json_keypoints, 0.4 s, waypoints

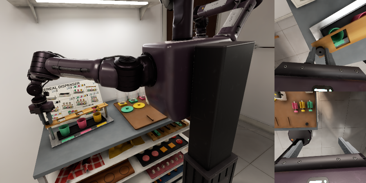R 362 -468 1211, 0 0 -100, 7 -100 0, 110. L 515 580 939, 0 0 -100, -40 -92 0, 26. Base. Camera -353 398 1355, 84 -40 -36, -46 -89 -8
{"right": {"points": [361.4, -467.7, 1330.6, 357.1, -402.9, 1210.5, 365.9, -532.6, 1210.6]}, "left": {"points": [514.3, 579.9, 1059.1, 505.5, 558.7, 939.1, 524.0, 601.1, 939.1]}, "base": [0.0, 0.0, 0.000]}

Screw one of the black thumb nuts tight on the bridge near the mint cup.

{"right": {"points": [360.6, -468.1, 1330.4, 356.4, -403.2, 1210.5, 365.2, -532.9, 1210.4]}, "left": {"points": [512.8, 579.4, 1060.1, 487.9, 566.6, 940.0, 537.6, 593.2, 940.2]}}
